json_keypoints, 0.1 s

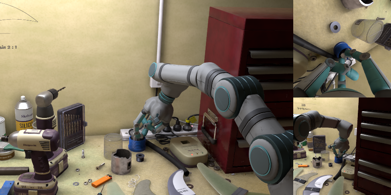R 46 -795 969, 30 -32 -90, 40 -81 42, 29, tips 0 34 121, 17 10 180, -17 8 180. Camera 622 442 1618, -40 -85 -34, -91 41 4
{"arm": {"points": [10.2, -756.2, 1076.9, 36.3, -775.2, 958.8, 55.5, -814.8, 979.5], "thumb": [0.0, 33.8, 120.9], "index": [16.9, 9.6, 180.4], "middle": [-17.5, 7.8, 180.2]}}

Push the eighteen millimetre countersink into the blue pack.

{"arm": {"points": [11.0, -756.2, 1073.8, 34.5, -770.0, 953.1, 58.6, -819.5, 978.8], "thumb": [0.0, 33.8, 123.1], "index": [26.9, 14.6, 182.4], "middle": [-27.5, 12.8, 182.2]}}
